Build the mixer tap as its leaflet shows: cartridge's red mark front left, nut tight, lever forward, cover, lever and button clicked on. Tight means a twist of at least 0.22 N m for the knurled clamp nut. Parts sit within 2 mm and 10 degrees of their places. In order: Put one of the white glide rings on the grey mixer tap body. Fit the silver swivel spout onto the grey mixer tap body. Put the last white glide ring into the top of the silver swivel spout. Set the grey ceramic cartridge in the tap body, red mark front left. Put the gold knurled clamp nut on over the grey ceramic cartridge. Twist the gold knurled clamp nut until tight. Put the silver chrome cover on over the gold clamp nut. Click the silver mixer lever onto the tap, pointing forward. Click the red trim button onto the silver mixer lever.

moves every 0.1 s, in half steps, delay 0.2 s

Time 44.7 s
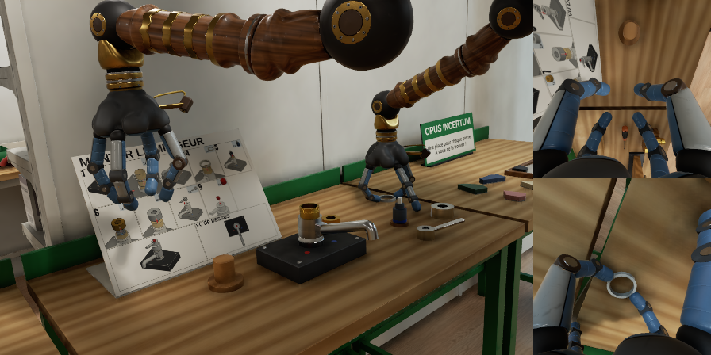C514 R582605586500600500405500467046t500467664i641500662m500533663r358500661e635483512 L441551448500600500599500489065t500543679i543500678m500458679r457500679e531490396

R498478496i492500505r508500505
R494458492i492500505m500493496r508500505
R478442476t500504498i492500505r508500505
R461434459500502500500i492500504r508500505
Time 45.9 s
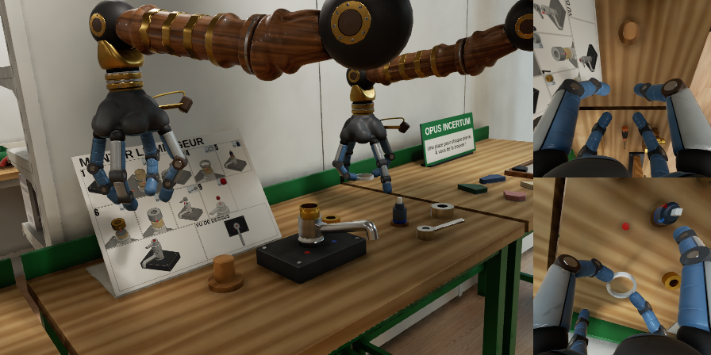C514 R558580561500600501405500470045t500467663i617500676m500532663r383500676e634490490 L441551448500600500599500489065t500543679i543500678m500458679r457500679e531490396

R442474417
R443476418498502499500
R446478418e490498502
R449480415499502502500e490500499
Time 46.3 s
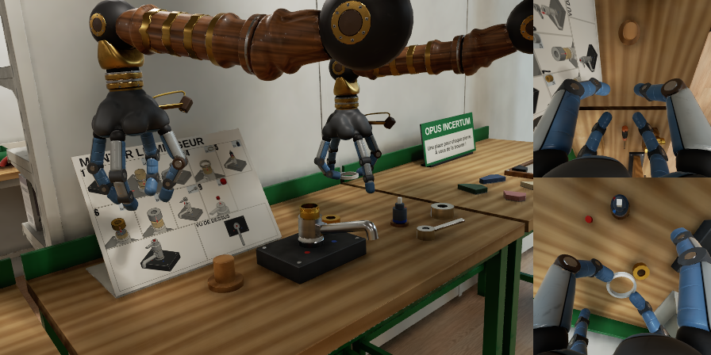C514 R546575545500600501404500472045t500467663i616500677m500532663r384500677e632491486 L441551447500600500599500489065t500543679i543500678m500458679r457500679e531490396

R453482413e488500498
R452484410499502502500
R455486410
R457488409
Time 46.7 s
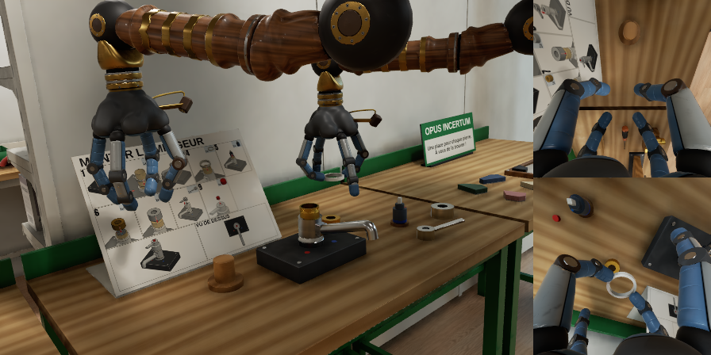C514 R534571526500600500404501473045t500467663i616500677m500532663r384500677e630491484 L441551448500600500599500489065t500543679i543500678m500458679r457500679e531490396

R459492408499502502500
R462496408
R464500412499502502500
R469504422
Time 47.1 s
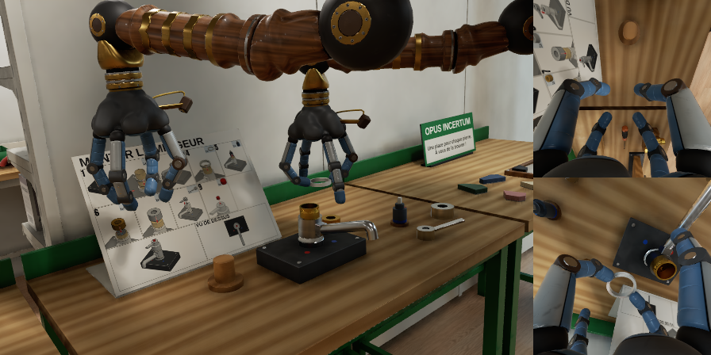C514 R523568504500600501403501475045t500467663i616500677m500532663r384500677e625491484 L441551447500600500599500489065t500543679i543500678m500458679r457500679e531490396

R481510445
R494512469
R499508489
hold
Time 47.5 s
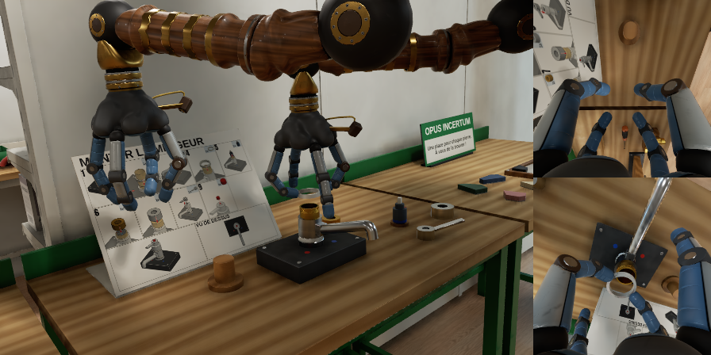C514 R517570489501600501403501476045t500467662i616500677m500532663r384500677e621490484 L440551447500600500599500489065t500543679i543500678m500458679r457500679e531490396

hold
R504500501
hold
hold
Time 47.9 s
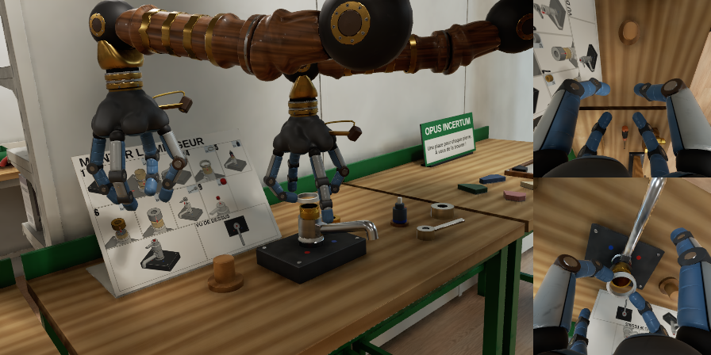C514 R516571488500600500403500476045t500467662i616500677m500532663r384500677e621490484 L441551447500600500599500489065t500543679i543500678m500458679r457500679e531490396

hold
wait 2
R506500502
hold
Rm499494497
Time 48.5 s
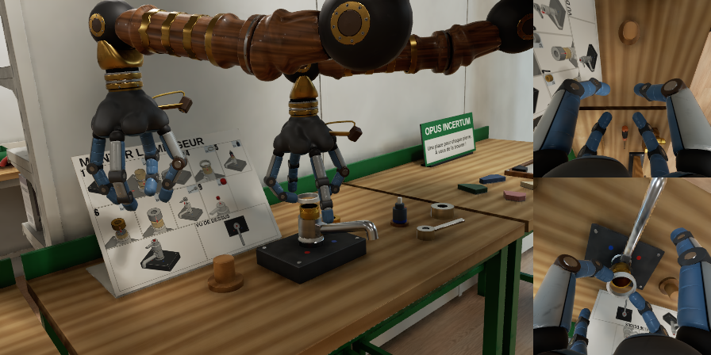C514 R517571488500600500403500476045t500467662i616500677m500532663r384500677e621490484 L441551447500600500599500489065t500543679i543500678m500458679r457500679e531490396

hold
hold
R503500500
R503506500
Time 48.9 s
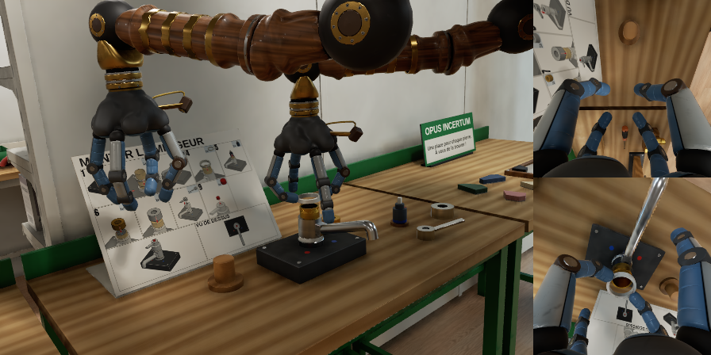C514 R517571488500600500403500476045t500467662i616500677m500532663r384500677e621490484 L441551447500600500599500489065t500543679i543500678m500458679r457500679e531490396

R503508500500500503500
R503508500
R504510498
R504510498
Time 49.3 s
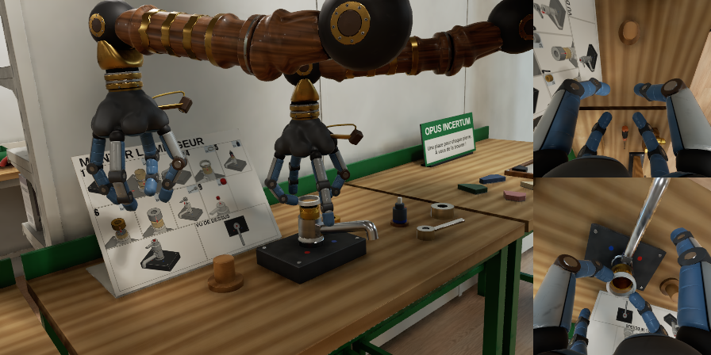C514 R517573488499600500403499476045t500467662i616500677m499532663r384500677e621490483 L440551447500600500599500489065t500543679i543500678m500458679r457500679e531490396

R503510500
R503510500
R503510500
R503510500
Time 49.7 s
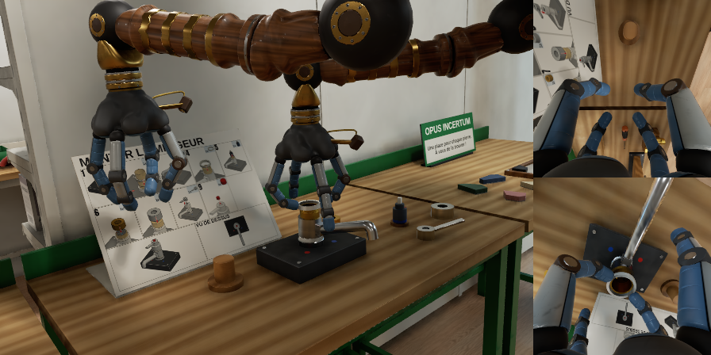C514 R517576488499600500403499476045t500467662i616500677m499532663r384500677e621490483 L441551447500600500599500489065t500543679i543500678m500458679r457500679e531490396

R503508500
R503508500
R503510500
R503510500
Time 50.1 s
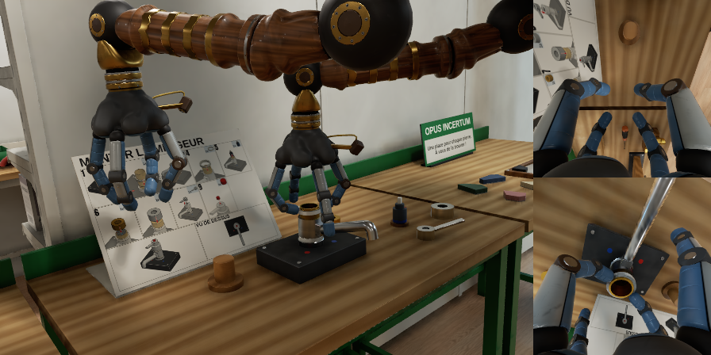C514 R517578488499600500403499476045t500467662i616500677m499532663r384500677e621490484 L441551447500600500599500489065t500543679i543500678m500458679r457500679e531490396

R502508501
R504506501
R504502501
hold
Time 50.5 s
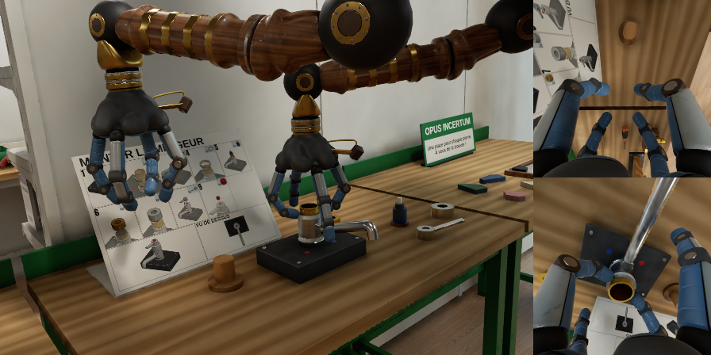C514 R517580488499600500403499476045t500467662i616500677m500532663r384500677e620490484 L441551447500600500599500489065t500543679i543500678m500458679r457500679e531490396

hold
Rt500503499m501496499
Rt500493507i499500500m501508508r502500501
Rt500467518i497500501m500539519r504500501
Rt500442519i495500502m500560519r505500502
Rt500435509m500561509r504500501
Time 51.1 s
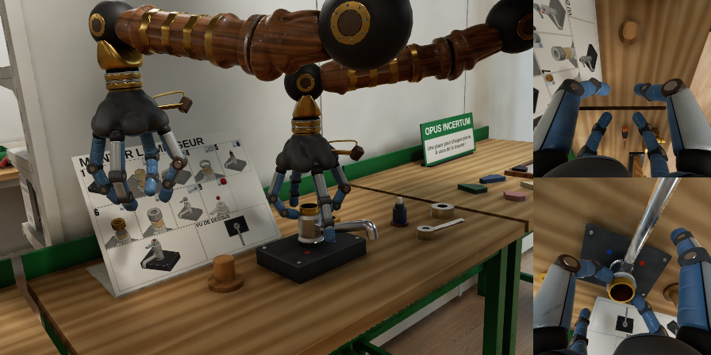C514 R517580488499600500403499476052t500464666i615500677m500536667r385500677e620490484 L441551447500600500599500489065t500543679i543500678m500458679r457500679e531490396

Rt500455499i497500501m500541499
Rt500477496i498500500m500524495
hold
Rt500497499
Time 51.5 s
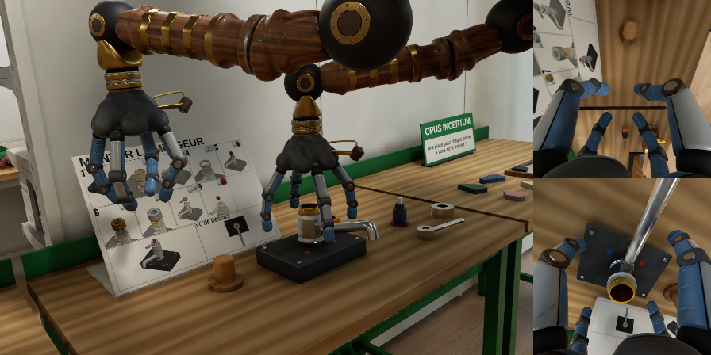C514 R517581488499600500403499476180t500398681i611500679m500598682r390500678e620490484 L440551447500600500599500489065t500543679i543500678m500458679r457500679e531490396

hold
R503492500t500509500i496500500m500496500r506500501
R503478500t500513500i490500500m500490500r511500500
R504462501t500512500i488500500m500488500r513500500
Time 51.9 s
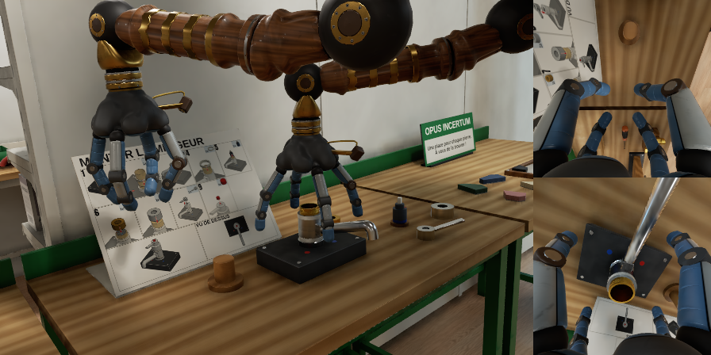C514 R517581488499600500403499476195t500390679i609500679m500609679r390500678e620490484 L441551447500600500599500489065t500543679i543500678m500458679r457500679e531490396

R507450504t500508500i489500500m500489500r511500500
R519450511t500505500i489500500m500489500r512500500
R539458525t500504500i489500500m500489500r512500500
R557470540t500504500i489500500m500489500r512500500
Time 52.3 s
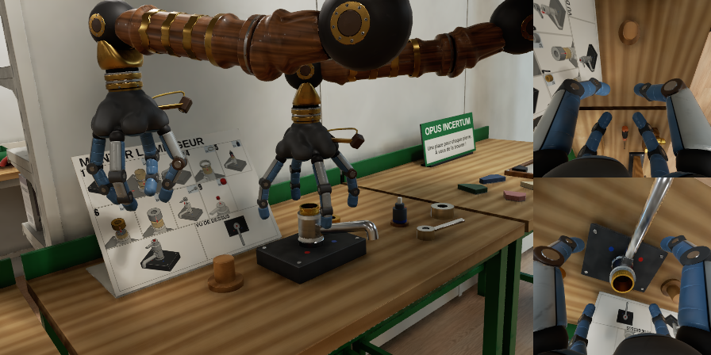C514 R517573489498600500403499476173t500404679i597500679m500597679r404500679e622490482 L440551447500600500599500489065t500543679i543500678m500458679r457500679e531490396

R569482548t500506500i489500500m500489500r512500500
R573490550t500508500i489500500m500488500r512500500
R574498552t500508500i489500500m500488500r512500500
R574502552t500509500i489500500m500488500r512500500
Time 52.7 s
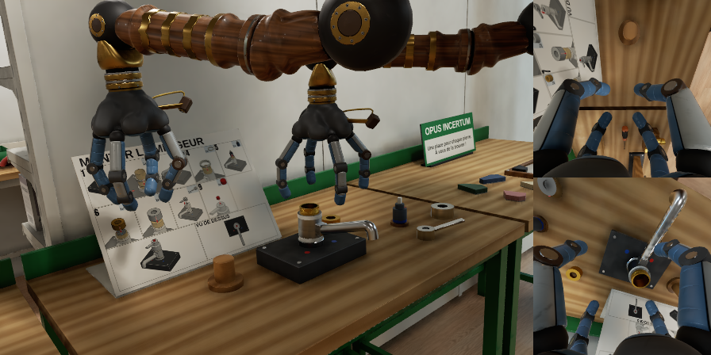C514 R528566497498600500403498476154t500410679i584500679m500584679r417500679e631493471 L441551447500600500599500489065t500543679i543500678m500458679r457500679e531490396

R574506552t500509500i489500500m500488500r512500500e510498451
R574508555503502497500t500509500i488500500m500488500r512500500e505498460
R574510555t500509500i488500500m500488500r512500500e504498470
R574514552t500509500i488500500m500488500r512500500e505498478
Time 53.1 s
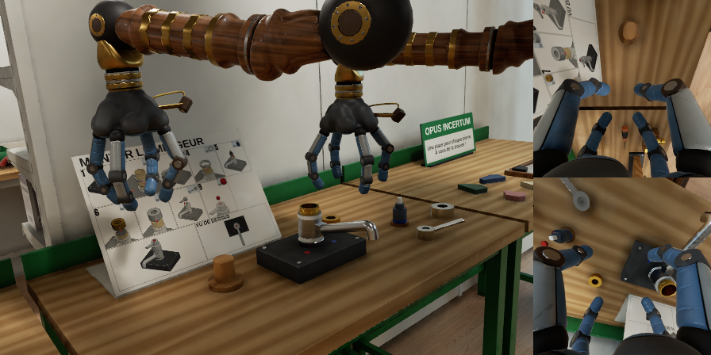C514 R546566510498600499403498476126t500423679i570500679m500568679r434500679e636493454 L441551447500600500599500489065t500543679i543500678m500458679r457500679e531490396

R573518550t500511500i488500500m500488500r512500500e504498485
R571518552t500512500i487500500m500488500r512500500e502498491
R573522550500500497500t500512500i487500500m500487500r512500500e501500498
R569526548t500513500i487500500m500487500r512500500e500500503
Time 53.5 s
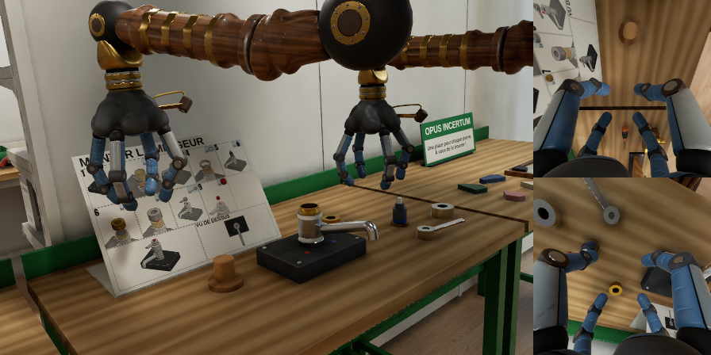C514 R561570521499600500403499476100t500435679i555500679m500554679r447500679e637492449 L441551447500600500599500489065t500543679i543500678m500458679r457500679e531490396

R559530542501500498500t500513500i488500500m500489500r505500500
R545530530t500513500i494500500m500494500r506500500
R527522518t500513500i495500500m500497500
R512514507t500504499i493500498m500493498r508500498
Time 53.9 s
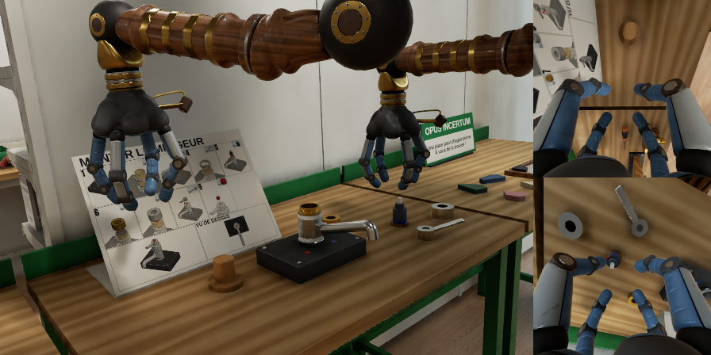C514 R575576531500600499403499476070t500451679i541500679m500540679r459500679e638492449 L441551448500600500599500489065t500543679i543500678m500458679r457500679e531490396

R506508502t500502500i498500500m500499500r502500500
Rt500502499i498500499m500498499r502500499
R501500498t500510497i491500496m500491496r509500496
Rt500503500i502500500m500502500r498500500
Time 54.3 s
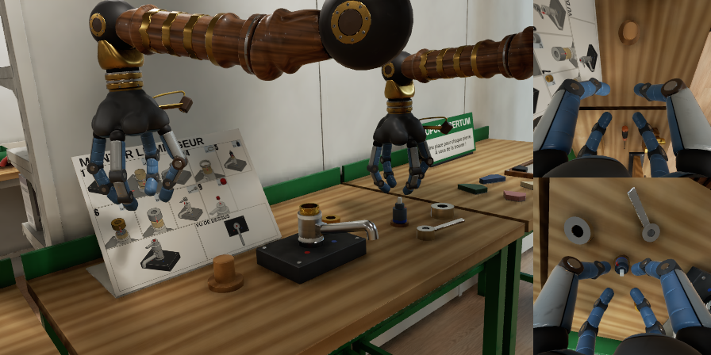C514 R577579533500600500403500476058t500458679i536500678m500535678r464500678e638492450 L441551448500600500599500489065t500543679i543500678m500458679r457500679e531490396

Rt500502499i497500499m500497499r503500499
Rt500497502i506500503m500506503r494500503
Rt500499501
Ri504500501
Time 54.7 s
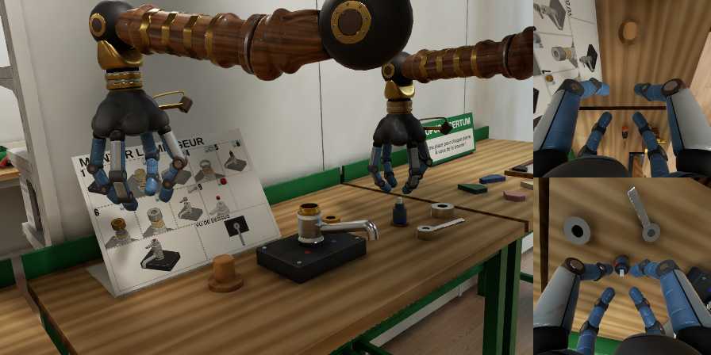C514 R577579533500600500403500476051t500463678i534500677m500534677r466500677e638492450 L441551447500600500599500489065t500543679i543500678m500458679r457500679e531490396

Rm500502500
R501500498r499500500
hold
hold
R503512500
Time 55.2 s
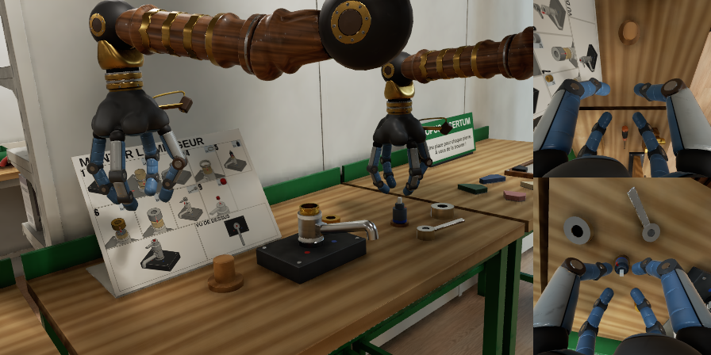C514 R577579533500600500403500476055t500462679i538500679m500537679r462500679e638492450 L441551447500600500599500489065t500543679i543500678m500458679r457500679e531490396

R503526500
R504532498
R503534500
R501536498
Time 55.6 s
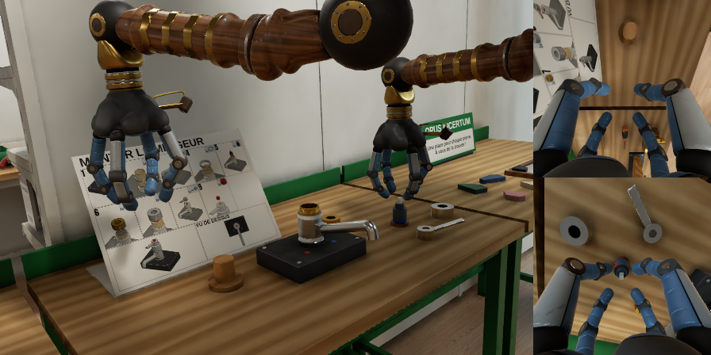C514 R577583533500600500403500476056t500462679i538500679m500538679r462500679e638492450 L441551447500600500599500489065t500543679i543500678m500458679r457500679e531490396

R501534498
R501528498
R503520500
hold
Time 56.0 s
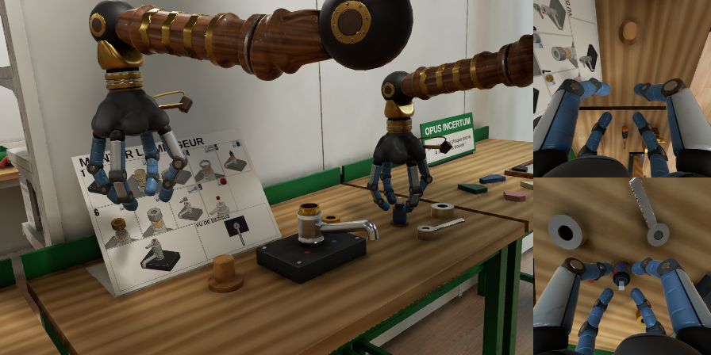C514 R577591533500600500403500476056t500462679i538500679m500538679r462500679e638493452 L441551448500600500599500489065t500543679i543500678m500458679r457500679e531490396

hold
R501500498
R501500498
Rt500503500i498500500m500498500r503500500
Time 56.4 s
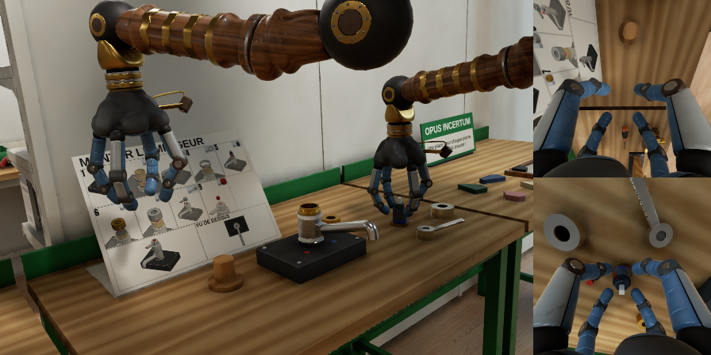C514 R577593533500600500403500476056t500462679i538500679m500538679r462500679e638493453 L441551448500600500599500489065t500543679i543500678m500458679r457500679e531490396

Rt500505500i495500500m500495500r505500500
Rt500505500r505500500
Rt500505500i495500500m500495500r506500500
Rt500505500i495500500m500495500r506500500
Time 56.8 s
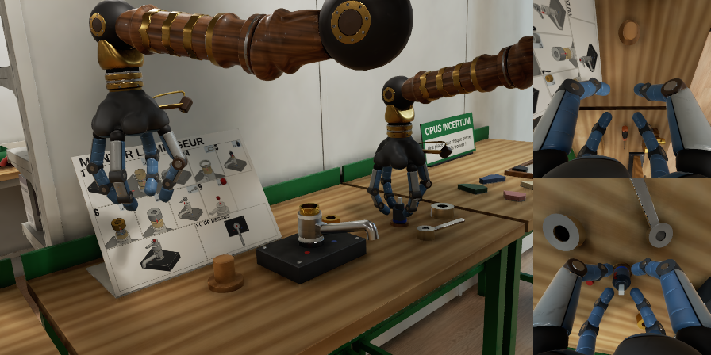C514 R577593533500600500403500476050t500466679i535500679m500535679r465500679e638493453 L441551447500600500599500489065t500543679i543500678m500458679r457500679e531490396

Rt500505500i495500500m500495500r506500500
Rt500505500i495500500m500495500r506500500
Rt500505500i495500500m500495500r506500500
Rt500505500i495500500m500495500r506500500
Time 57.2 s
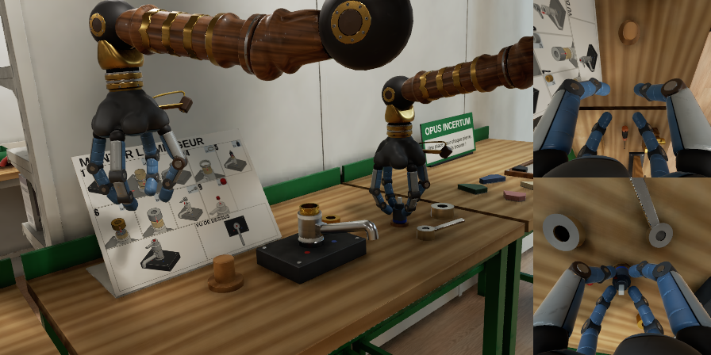C514 R577593533500600500403500476038t500472679i530500679m500529679r472500679e638493453 L441551447500600500599500489065t500543679i543500678m500458679r457500679e531490396

Rt500505500i495500500m500495500r506500499
Rt500501499i498500499m500498499r503500498
Rt500507496i490500495m500490495r511500494
R501496498t500512493i483500490m500482490r519500489
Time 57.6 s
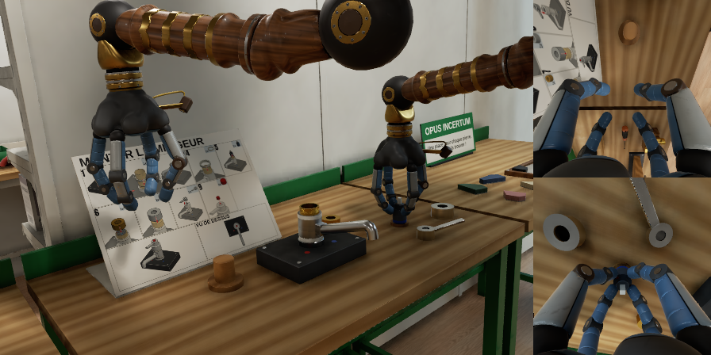C514 R577593533500600500403500476031t500475680i526500680m500526680r475500680e638493453 L441551447500600500599500489065t500543679i543500678m500458679r457500679e531490396

R500480497500502500500t500516491i478500487m500478487r523500487
R494462492500508500500t500515492i479500488
R474450478500526500500m500479489
R453446463500544500500t500513493i482500490m500482490r520500489
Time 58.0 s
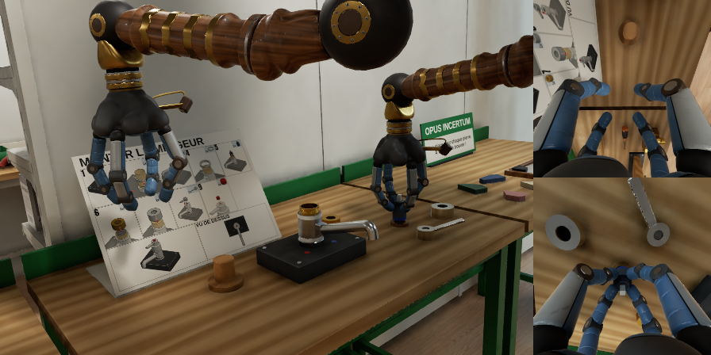C514 R577590533500600500403500478029t500477678i525500678m500525678r476500679e638493453 L441551448500600500599500489065t500543679i543500678m500458679r457500679e531490396

R441448456500556500500t500514492i480500489m500479489r522500488e488498493
R436452452500560500500e486500498
R435456450500560500500e488500505
R436458452500560500500t500514493e490502512
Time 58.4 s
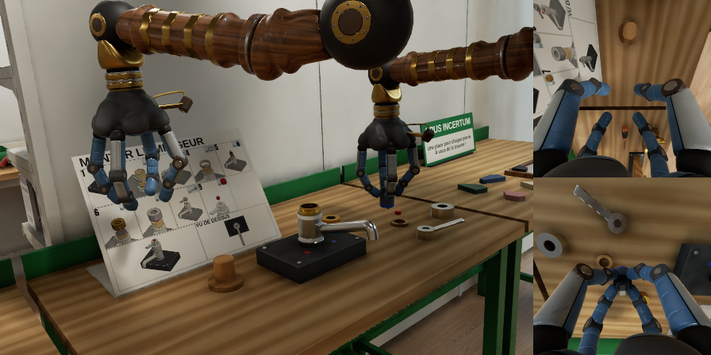C514 R566579524500600500401500513028t500477678i525500678m500525678r477500679e637492449 L441551447500600500599500489065t500543679i543500678m500458679r457500679e531490396

R436460452499562502500e489502519 L503498500
R436464452499560502500e489502525
R439466451499558502500
R439468454499558502500
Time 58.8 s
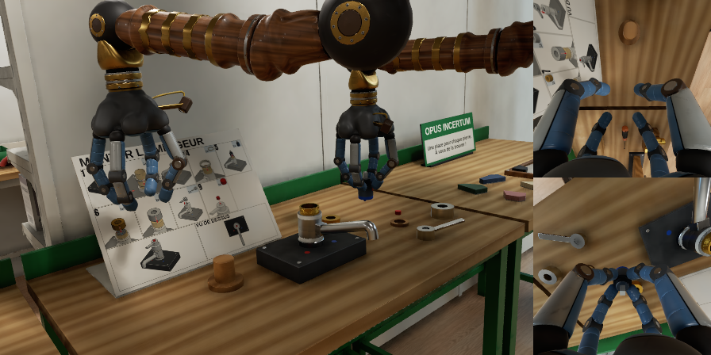C514 R551570513501600501418500557028t500477678i525500678m500525678r477500679e634492450 L440551447500600500599500489065t500543679i543500678m500458679r457500679e531490396

R444472458499554502500
R450476460497550503500
R453478463497548503500
R454480464499546502500
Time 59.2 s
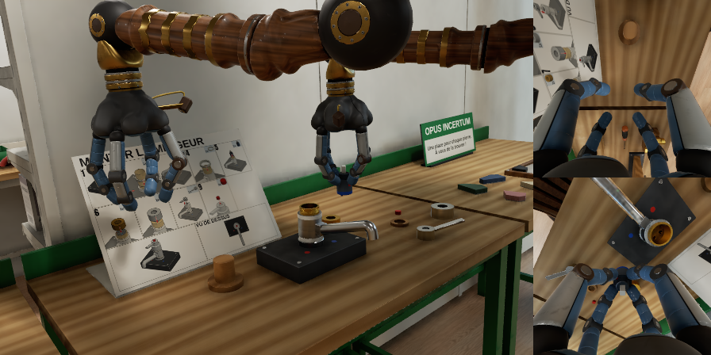C514 R537563503501600501449500586028t500477678i525500678m500525678r477500679e632493459 L440551447500600500599500489065t500543679i543500678m500458679r457500679e531490396

R454482464499544502500
R453484463497544503500
R448488462497546503500e462482580
R453492466497542503500e458478575
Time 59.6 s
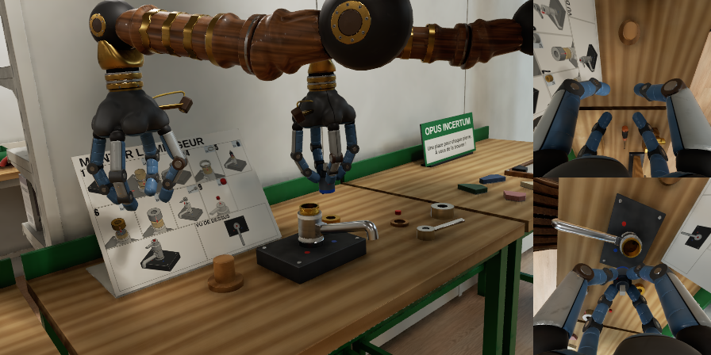C514 R526559495501600501482499598028t500477678i525500678m500525678r477500679e630492479 L441551448500600500599500489065t500543679i543500678m500458679r457500679e531490396

R467500477497530503500e468484544
R483506486497518503500
R495506493
Rt500513493i481500490m500481490r520500489
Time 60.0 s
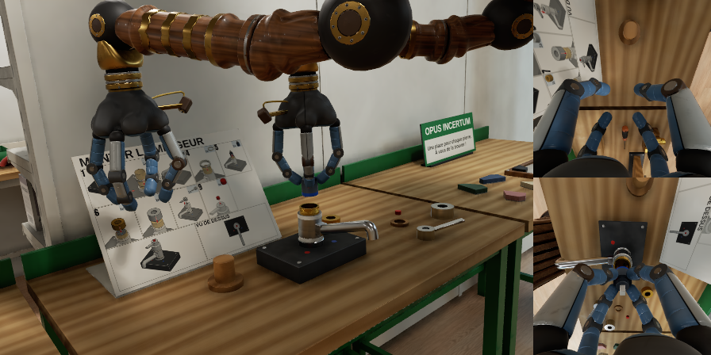C514 R517559489501600501510499600028t500477678i525500678m500525678r477500679e622488492 L440551447500600500599500489065t500543679i543500678m500458679r457500679e531490396

R503500500t500510495i486500493m500486493r515500492
hold
hold
hold
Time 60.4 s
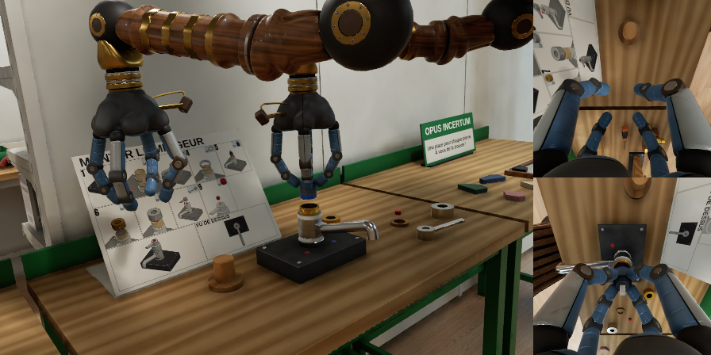C514 R517560488500600500511500599029t500476678i525500678m500525678r476500679e621488492 L441551447500600500599500489065t500543679i543500678m500458679r457500679e531490396

R503500500
R503504500500498500500
R503508500
R503510500500496500500
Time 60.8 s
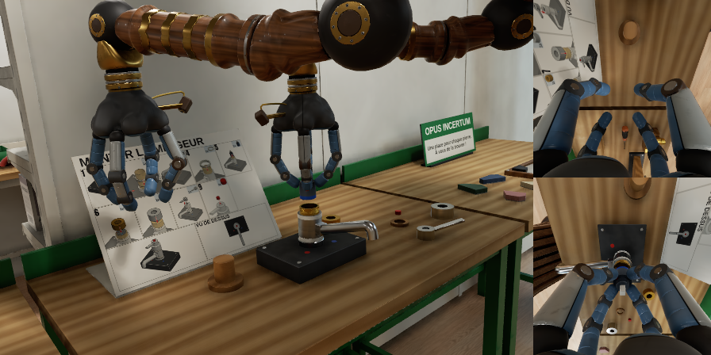C514 R517561488500600500511500599029t500476678i525500678m500525678r476500679e621488492 L440551447500600500599500489065t500543679i543500678m500458679r457500679e531490396

R504510501
R504510501
R503510500
R503508500
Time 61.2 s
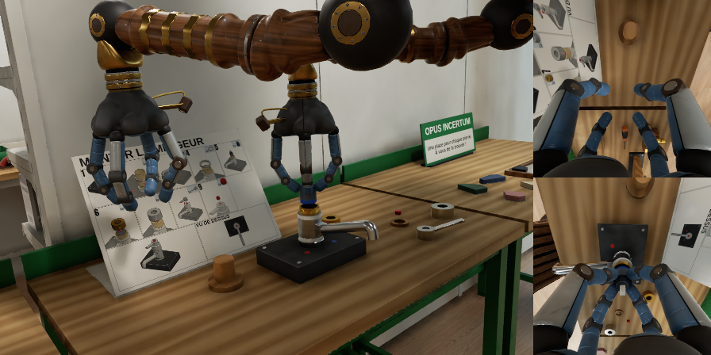C514 R517563488500600500509500600029t500476678i525500678m500525678r476500679e621488492 L441551447500600500599500489065t500543679i543500678m500458679r457500679e531490396

R503508500
R503510500
R503510500
R503510500t500511494i484500492m500483491r518500491
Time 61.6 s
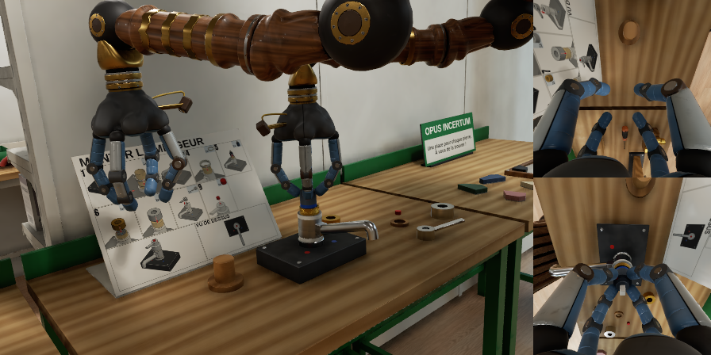C514 R517565488500600500509500600029t500476678i525500678m500525678r476500679e621488492 L441551447500600500599500489065t500543679i543500678m500458679r457500679e531490396

R503508500
R503510500
R503510500
R503510500
